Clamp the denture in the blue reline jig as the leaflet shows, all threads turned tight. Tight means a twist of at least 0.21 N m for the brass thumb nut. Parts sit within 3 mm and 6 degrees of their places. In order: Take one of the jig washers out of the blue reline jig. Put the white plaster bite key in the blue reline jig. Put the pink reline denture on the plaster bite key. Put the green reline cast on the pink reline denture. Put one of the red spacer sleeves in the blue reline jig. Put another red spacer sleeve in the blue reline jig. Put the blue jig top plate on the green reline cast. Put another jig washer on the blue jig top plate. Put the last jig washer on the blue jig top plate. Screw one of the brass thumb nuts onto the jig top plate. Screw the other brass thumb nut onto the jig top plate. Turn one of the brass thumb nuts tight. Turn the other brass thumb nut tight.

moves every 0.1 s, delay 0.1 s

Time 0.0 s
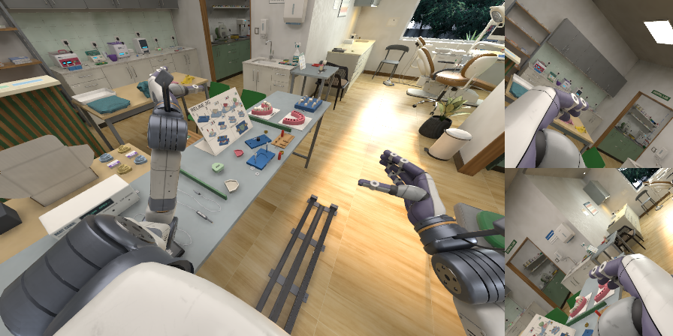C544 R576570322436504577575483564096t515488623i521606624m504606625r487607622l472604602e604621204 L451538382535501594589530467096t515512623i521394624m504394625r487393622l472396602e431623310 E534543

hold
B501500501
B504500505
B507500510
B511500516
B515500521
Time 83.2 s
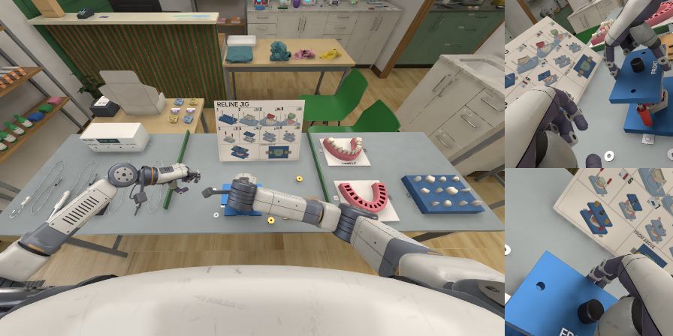C555 R491651327500600500502500600082t515497625i523594626m506594625r489542556l478542551e571619286 L444642331532595501423527442017t517476607i517431608m506457574r490460566l479461560e374598245 E500554

R500503500
R500504500
R500505500
R500506499
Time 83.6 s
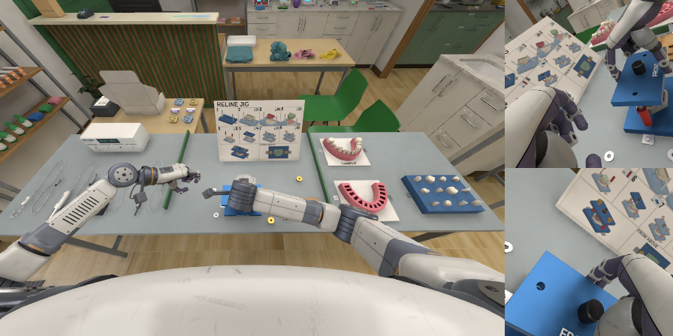C555 R491653327500600499501501600082t515497625i523594626m506594625r489542556l478542551e572619286 L444642331532595501423527442017t517476607i517431608m506457574r490460566l479461560e374598245 E500554

R500508499
R500508499
R500507500
R500503500
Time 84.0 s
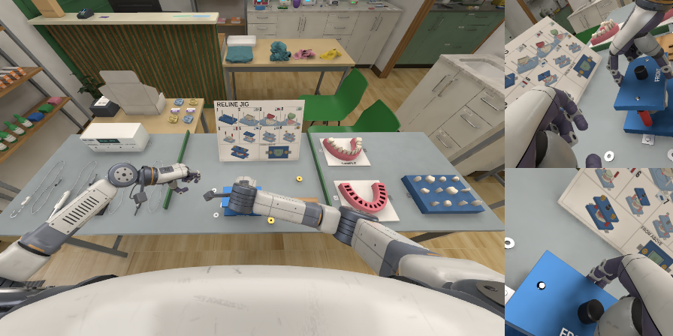C555 R491657327500600499501501600082t515497625i523594626m506594625r489542556l478542551e572620284 L444642331532595501423527442017t517476607i517431608m506457574r490460566l479461560e374598245 E500554

hold
hold
R501501501
R502500502
hold
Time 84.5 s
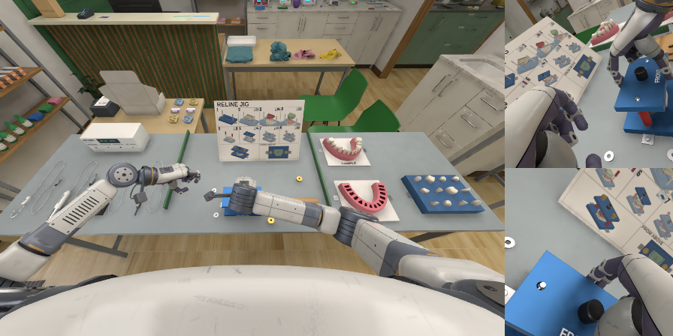C555 R491657327500600499501501600082t515497625i523594626m506594625r489542556l478542551e572620284 L444642331532595501423527442017t517476607i517431608m506457574r490460566l479461560e374598245 E500554

hold
R499498499
R497498497
hold
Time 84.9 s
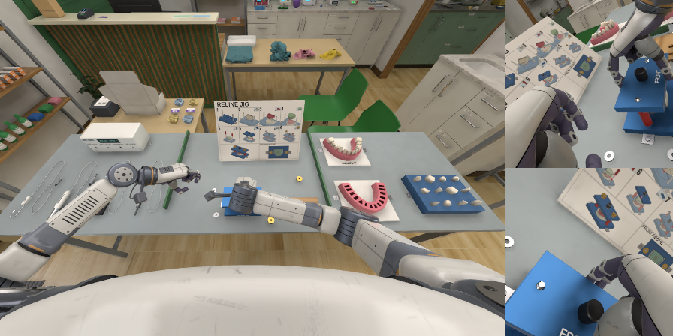C555 R492657327500600499501501600082t515497625i523594626m506594625r489542556l478542551e572620284 L444642331532595501423527442017t517476607i517431608m506457574r490460566l479461560e374598245 E500554

Rt501542498i499478500
R499500500
R501501501
hold
hold
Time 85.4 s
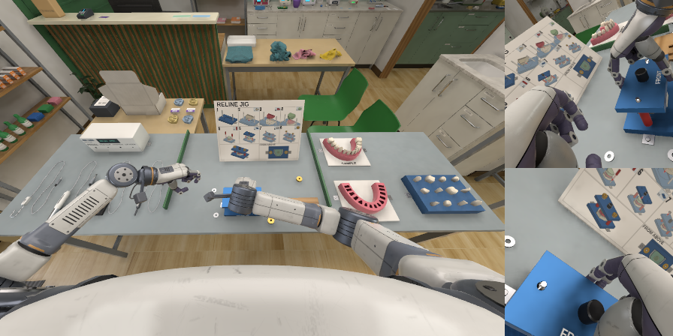C555 R491658327500600499501501600082t515497625i523594626m506594625r489542556l478542551e572620284 L444642331532595501423527442017t517476607i517431608m506457574r490460566l479461560e374598245 E500554

hold
R500501500
R499504500500500499500
R499505500
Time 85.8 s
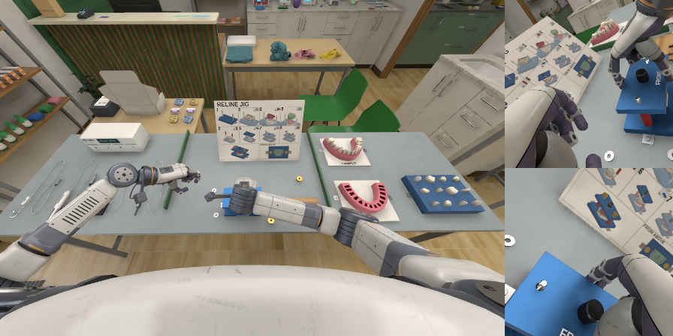C555 R491659327500600499501501600082t514497625i523594626m506594625r489542556l478542551e572620284 L444642331532595501423527442017t517476607i517431608m506457574r490460566l479461560e374598245 E500554

R499504500
hold
hold
R500501500t501532501i499484501m499483499 L502504498500495501500
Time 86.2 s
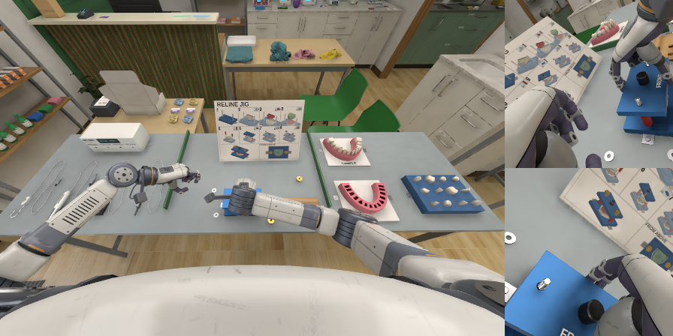C555 R491660327501600499501501600082t514497625i523594626m506594625r489542556l478542551e571621283 L444642331532595501423527442017t517476607i517431608m506457574r490460566l479461560e374598245 E500554

R500500500t500511501i500494500m500494500 L505509495498490503500
Rt500499500i500501500m500501500 L509514491497483505500
R500499499t500497500i500503500m500503500 L513518489496477505500
R500493499t500496500i500503501m500505500e501497505 L516520487496474505500e518527478
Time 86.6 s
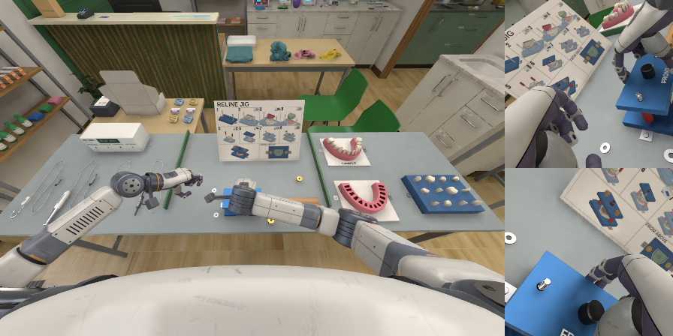C555 R491660327501600499501501600086t514494624i523595626m506595625r489542556l478542551e572621283 L447647328527596503434521428017t517476607i517431608m506457574r490460566l479461560e373597242 E500554

R500487500t501496499i500506500m500508500r500500503l500499502 L516520488496472506500e534543472
R501479500t501499500i500505500r500499504l501498505 L515521488495471507500e549551470
R503474500500499500500t501503501i500500499m500496500r501498509l501498508 L515522489495470508500
R510477501501496500500t500513501i500490500m500489500 L515524488495469508500
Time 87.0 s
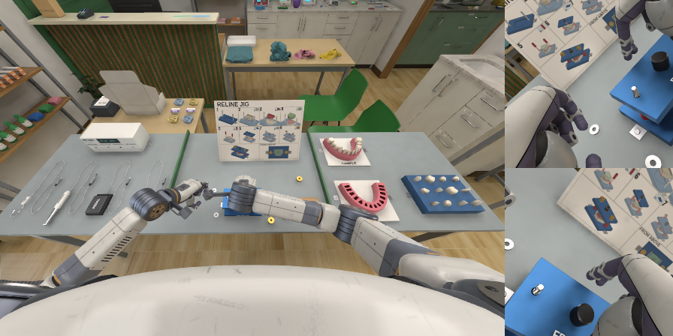C555 R491653327501600499501501600096t515491624i524602626m506603625r490542560l478540555e572619286 L453656323517598505466511407017t517476607i517431608m506457574r490460566l479461560e385612232 E500554

R520486501503493499500t500512500i500492499m500488500r500499505 L515524488495469508500
R532492501505488499500t500508499i500495498m500488500 L515523488494471507500
R541494502506484499500t500507499i500493499m500488500 L515522488495473507500
R548494502507482498500t500511500i500488500m500488500e565475489 L513517490496479506500
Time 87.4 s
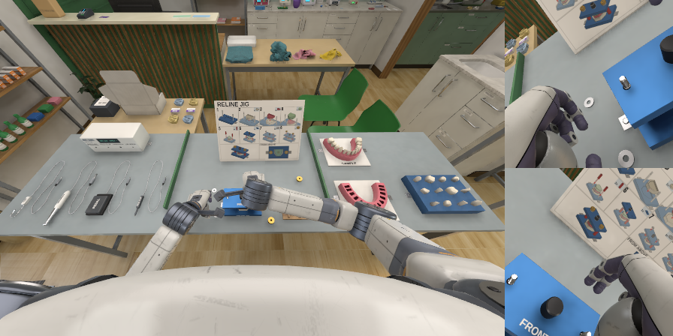C555 R501647328502600505487495599070t515504624i523591625m506587625r490540566l479539560e582616286 L459665318506600503508503400017t517476607i517431608m506457574r490460566l479461560e413629221 E500554

R550493502507481498500t500512500i500487500m500489500 L509511493497486504500
R551493502507480498500t500511500i500489500m500495500 L504507497498492503500
R549493503508481499500t500503500i500495500m500496500
R545494502507483499500t500502500i500497500
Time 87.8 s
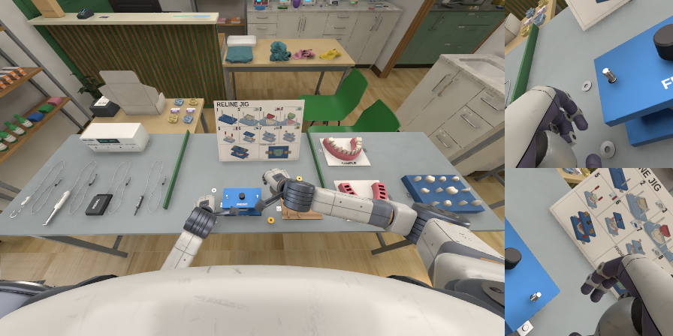C555 R522645329502599516460486591043t515517624i523576625m506576626r490540566l479539560e609604279 L461670315500600500526500403017t517476607i517431608m506457574r490460566l479461560e429633218 E500554

R539495501506485499500
R528496501504489499500t501512498i500494499m500494498r500500498l500500498
R519497501503493499500t500503500i500499500m500499500r500501500l501500500
R509499501t500499500m500502500r500500501l500500501
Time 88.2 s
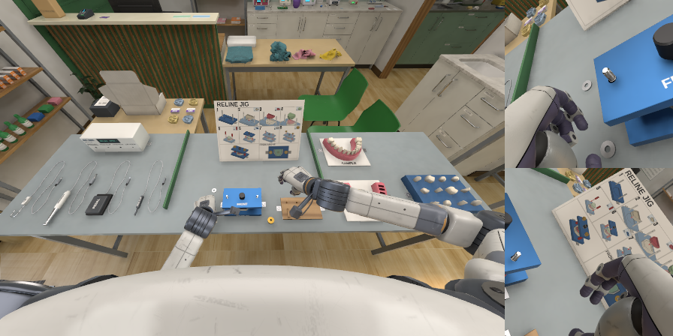C555 R536642330500597524443480580033t516523624i523572625m506571624r490540565l479539559e626589268 L461670315500600500526500403017t517476607i517431608m506457574r490460566l479461560e429633218 E500554

R503500501500499500500r500500501l500500501
hold
hold
hold
L500506500
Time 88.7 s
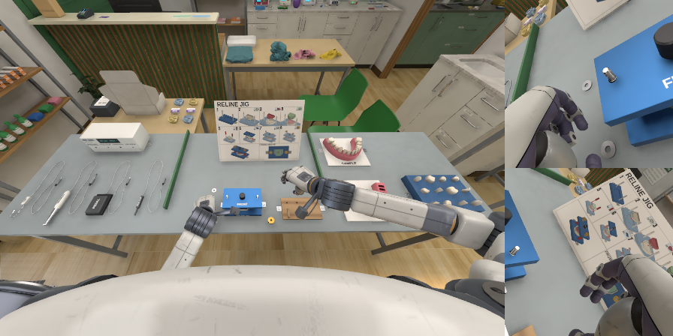C555 R538642330500597525442480579039t515520624i523573625m506574625r490540566l479539560e628587266 L461670315500600500526500403017t517476607i517431608m506457574r490460566l479461560e429633218 E500554

L500513500
L500517499
L500516499
L500514500
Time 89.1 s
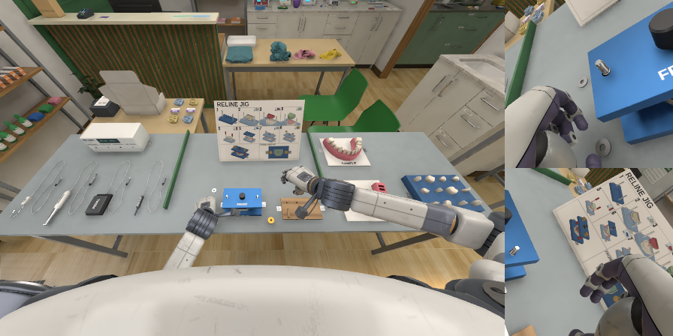C555 R538642330500597525442480579039t515520624i523573625m506574625r490540566l479539560e628587266 L461674315500600500526500403017t517476607i517431608m506457574r490460566l479461560e429633217 E500554

L500512500
L500510500
L500508500e497500501
L500504500
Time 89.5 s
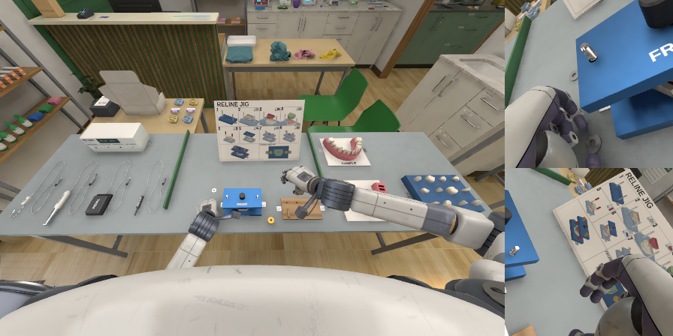C555 R538642330500597525442480579039t515520624i523573625m506574625r490540566l479539560e628587266 L461679315500600500526500403017t517476607i517431608m506457574r490460566l479461560e430633217 E500554

hold
Li500499500
Lt500495500i500505500
hold
hold
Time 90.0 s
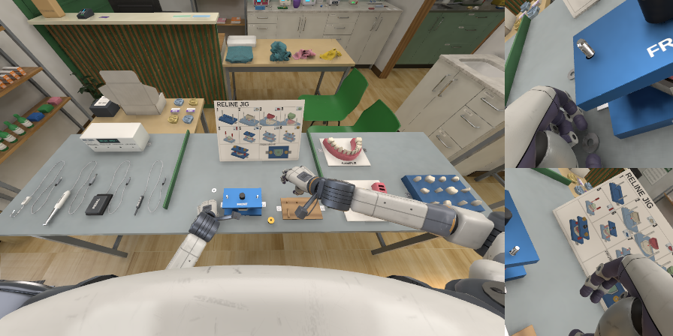C555 R538642330500597525442480579039t515520624i523573625m506574625r490540566l479539560e628587266 L461680315500600500526500403017t517476607i517431607m506457574r490460566l479461560e429632217 E500554

Li500505501
Lt500498500
Lt500498500i500505500
Lt501497500i501505500
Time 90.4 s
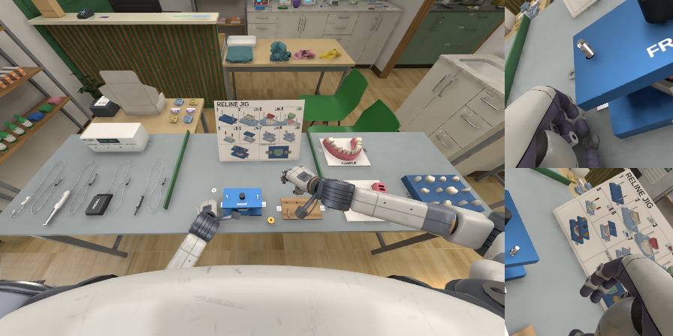C555 R538642330500597525442480579039t515520624i523573625m506574625r490540566l479539560e628587266 L461680315500600500526500403008t517471607i518438608m506457574r490460566l479461560e429632217 E500554

Lt500500499i500501499
L500502499t501498498i501503498m500500498r500500498l500500498
Lt500497498m500500497r500500497l500500497
Lt500496499i500504499m500500497r500500497
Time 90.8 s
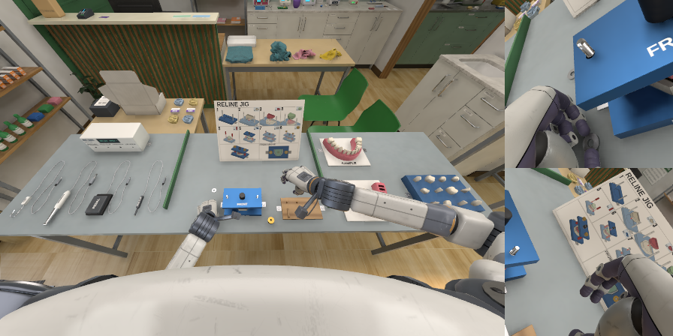C555 R538642330500597525442480579039t515520624i523573625m506574625r490540566l479539560e628587266 L461680315500600500526500403007t518470606i518439607m506457573r490460565l479461559e429632217 E500554

Li500505499m500500497r500500497l501500497
Lm500500497r500500497
Li501505498m500500497r500500497l501499498
Lm500500497r500500497l500499498
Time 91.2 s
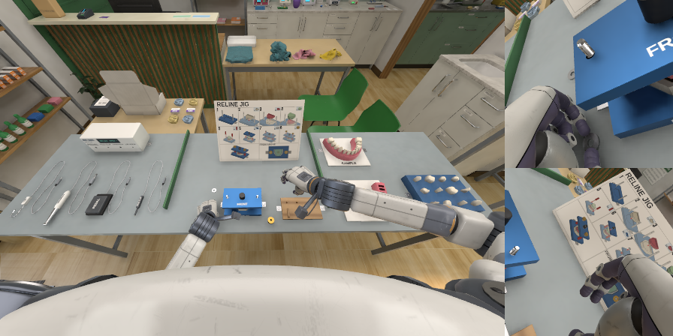C555 R538642330499597525442480579039t515520624i523573625m506574625r490540566l479539560e628587266 L461680315500600500526500403007t517469607i518439608m506457569r490460561l479461555e429632217 E500554

L500501500
L500496500m500500497r500499498l500499498
L500491500
L500486501
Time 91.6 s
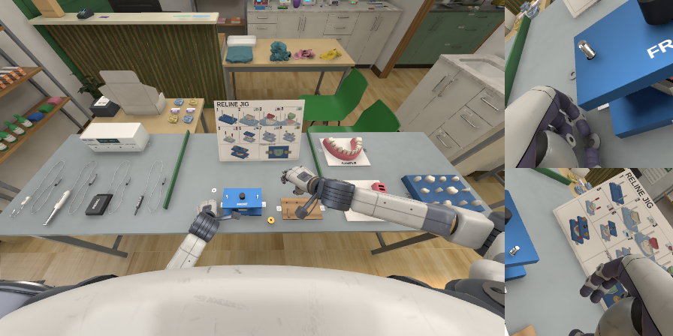C555 R538642330500597525442480579039t515520624i523573625m506574625r490540566l479539560e628587266 L461679315500600500526500403007t517469607i518439608m506457566r490459559l479459553e429632217 E500554

L500485501m500499499r499499499
L500483501
L501481501
L502479501e494501509
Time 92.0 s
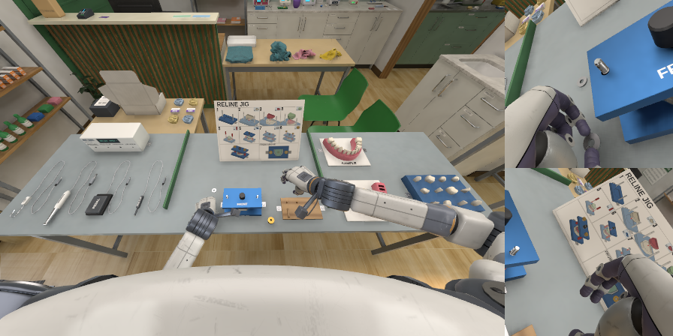C555 R538642330500597525442480579039t515520624i523573625m506574625r490540566l479539560e628587266 L461672315500600500526500403007t517469607i518439608m506456564r490458558l479459552e429633218 E500554

Re501497501 L503478503e491501513
L505474505e493502519
L509472508e501504522
L516473514e503505534
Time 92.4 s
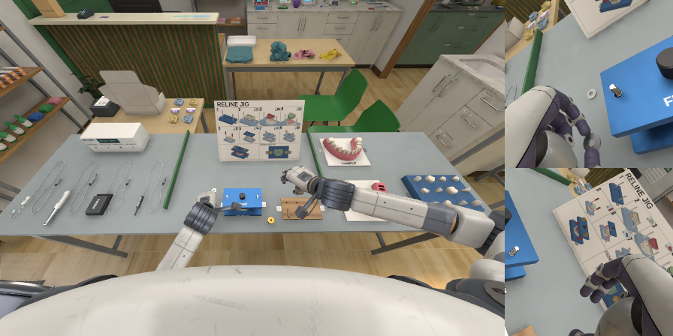C555 R538642330500597525442480579039t515520624i523573625m506574625r490540566l479539560e629586267 L463662317500600500526500403007t517469607i518439608m506456564r490458558l479459552e427633223 E500554

L523476520e508505541
L524484522e509503541
L522493519e506501535
L514502512e502500521
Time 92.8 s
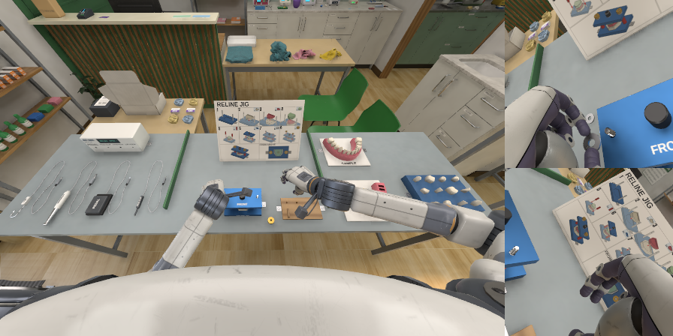C555 R538642330500597525442480579039t515520624i523573625m506574625r490540566l479539560e628586266 L472654324499600500526500403007t517469607i518439608m506456564r490458558l479459552e429635237 E500554

L506508505500500499500
L502507501
hold
hold
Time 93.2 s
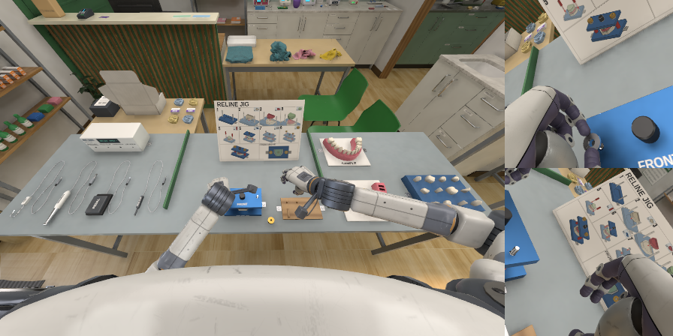C555 R538642330500597525442480579039t515520624i523573625m506574625r490540566l479539560e628586267 L475656327500600500526500403007t517469607i518439608m506456564r490458558l479459552e430635243 E500554

hold
L500501501
L499502501
L499502501
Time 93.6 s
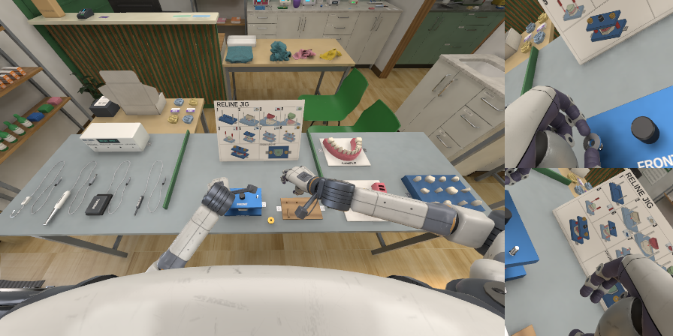C555 R538642330499597525442480579039t515520624i523573625m506574625r490540566l479539560e628586266 L475656327500600500526500403007t517469607i518439608m506456564r490458558l479459552e430635242 E500554

L500503501
L500505500
L500506500
L500506500
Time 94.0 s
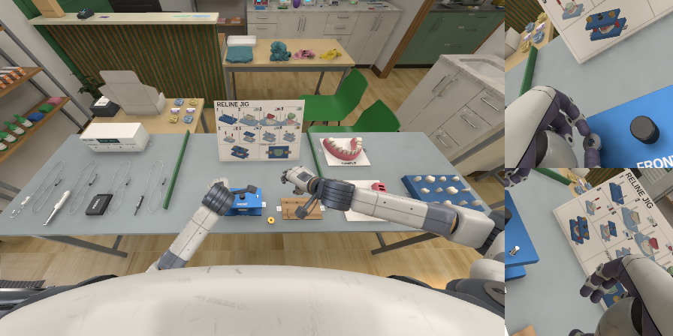C555 R538642330500597525442480579039t515520624i523573625m506574625r490540566l479539560e628586266 L475658327500600500526500403007t517469607i518439608m506456564r490458558l479459552e430635242 E500554

L500504500
L500502500
hold
hold
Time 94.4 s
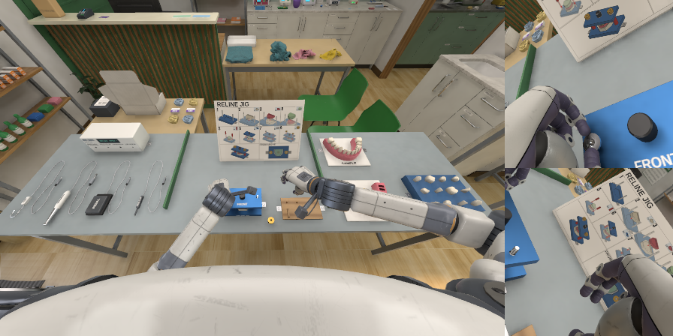C555 R538642330500597525442480579039t515520624i523573625m506574625r490540566l479539560e628586266 L475659327500600500526500403007t517469607i518439608m506456564r490458558l479459552e430635242 E500554

L499503499
L498505499
L498506499
L499505500
L502502502
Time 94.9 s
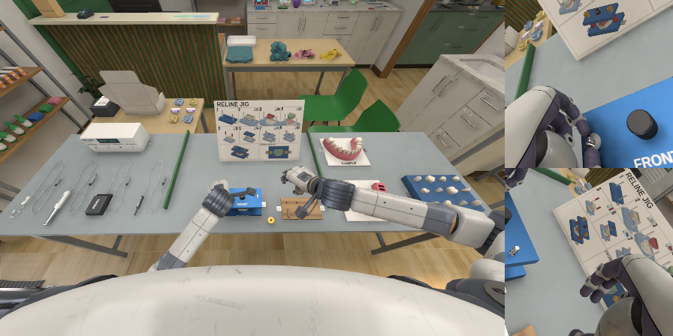C555 R538642330500597525442480579039t515520624i523573625m506574625r490540566l479539560e628586266 L474661327500600500526500403007t517469607i518439608m506456564r490458558l479459552e429635241 E500554

L504501503
L503501502
L502501500
L501501499
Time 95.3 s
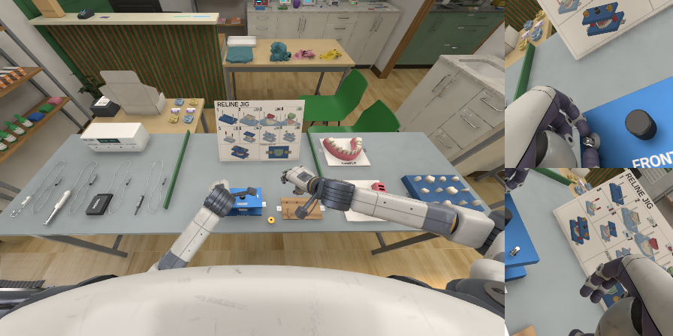C555 R538642330500597525442480579039t515520624i523573625m506574625r490540566l479539560e629586267 L475661328500600500526500403007t516469607i518439608m506456564r490458558l479459552e430635242 E500554

L501501498t501498498i500503499
L501501499t500499500i500501500
L501501501t500501500i500499500
Lt500504500i500497500
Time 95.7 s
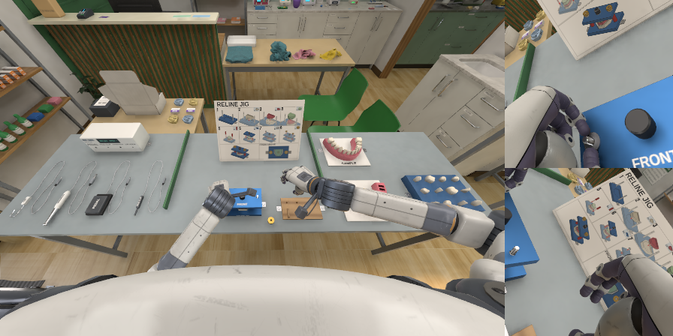C555 R538642330500597525442480579039t515520624i523573625m506574625r490540566l479539560e628586266 L475661327500600500526500403007t517469607i518438608m506456564r490458558l479459552e430635240 E500554

L501500501t499506500i499495500
Lt500506501i499492500m500501504r500500502l500502502
L500497501t500503500i499492500m500501507l501502503
L499491500i500495500m500501507r500501506l500501505
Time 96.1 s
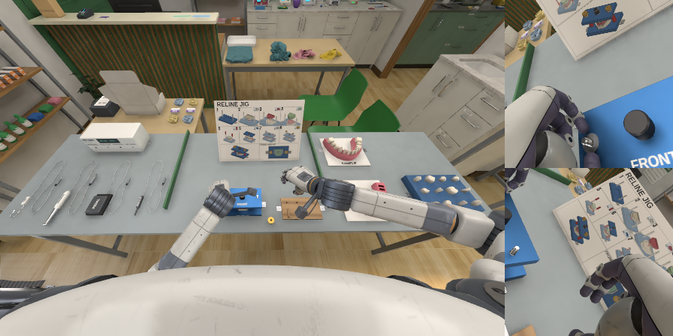C555 R538642330499597525442480579039t515520624i523573625m506574625r490540566l479539560e628586266 L475661327500600500526500403015t516475607i517433608m506456565r490459558l478460553e430635241 E500554

L498484501500501500500t501500499i500499500m500500505
L495483505500507500500i500502500m500500503r500501505l500500503
L489488511500513500500i500501500r500500502
L482501517500520500500r500500502l501500502
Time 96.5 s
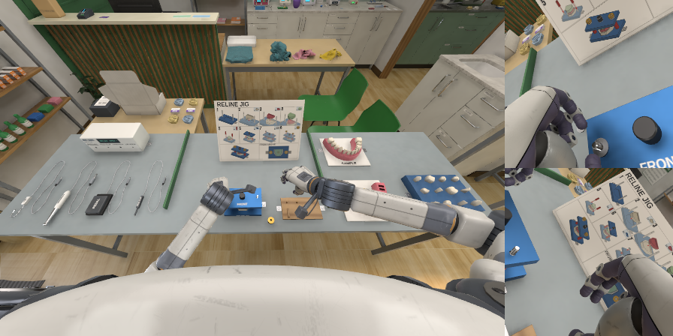C555 R538642330499597525442480579039t515520624i523573625m506574625r490540566l479539560e628586267 L474656328500600500522500402018t517476606i517429608m506457573r490460564l478461558e429635243 E500554

L477513522500526500500r500500501
L474523525499530500500
L474525525500530500500
L476524523500527499500m500499501
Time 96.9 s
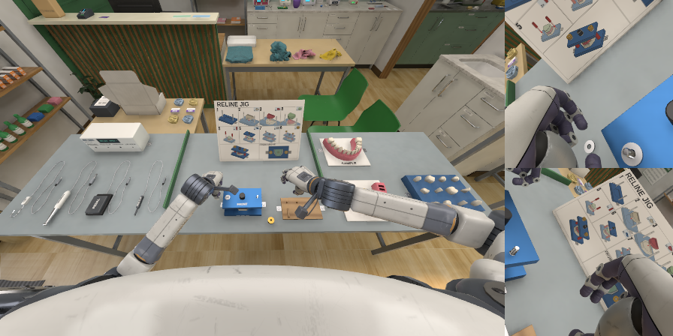C555 R538642330500597525442480579039t515520624i523573625m506574625r490540566l479539560e628586267 L466660337500600499487499401017t517476606i517430608m506457574r490460566l479461560e412629249 E500554

L479521519500524499500
L484516515501518499500
L490510510501511500500
L495505504500506500500
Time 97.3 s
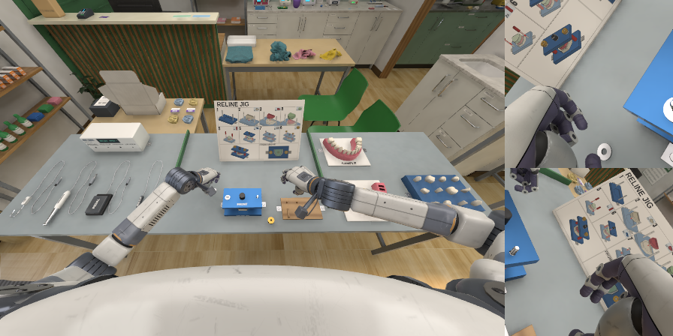C555 R538642330500597525442480579039t515520624i523573625m506574625r490540566l479539560e628586266 L457668345500600500454500411018t517476606i517430608m506456574r490460566l479461560e399621255 E500554

hold
hold
L500500500
hold
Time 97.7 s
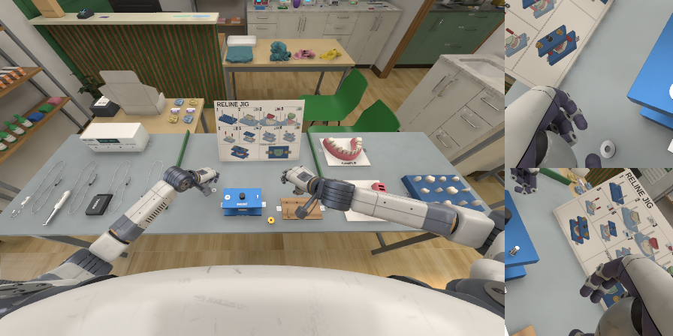C555 R538642330500597525442480579039t515520624i523573625m506574625r490540566l479539560e628586267 L456670346500600500449500414018t517476606i517430608m506456575r490460566l479461560e398620257 E500554

L500504500
L500510500
L500515500
L500516500
L500515500
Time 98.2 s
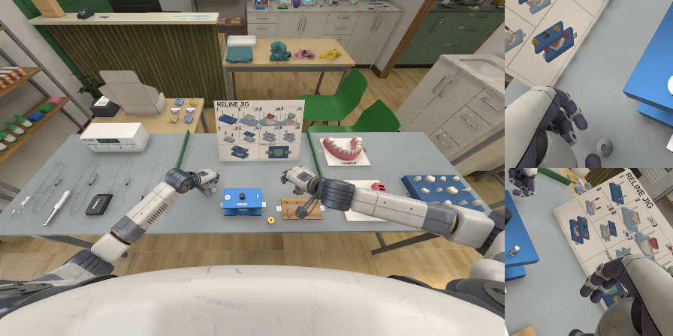C555 R538642330500597525442480579039t515520624i523573625m506574625r490540566l479539560e628586266 L456673346500600500450500414018t517476606i517430608m506456575r490460566l479461560e399621257 E500554

L500513500
L500511500
L500509499
L500506500
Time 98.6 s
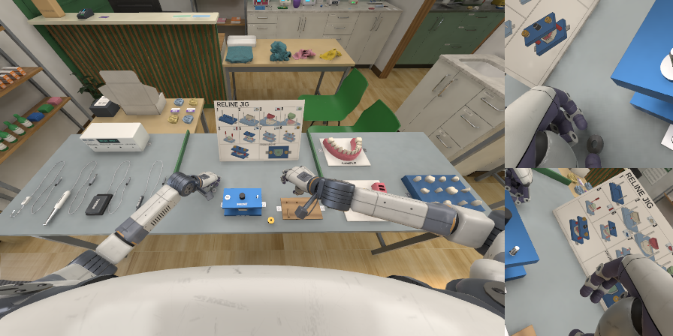C555 R538642330500597525442480579039t515520624i523573625m506574625r490540566l479539560e628586266 L456678346500600500449500414018t517476606i517430608m506456575r490460566l479461560e400622256 E500554

L500503500
hold
Lt500495500i500504500
hold
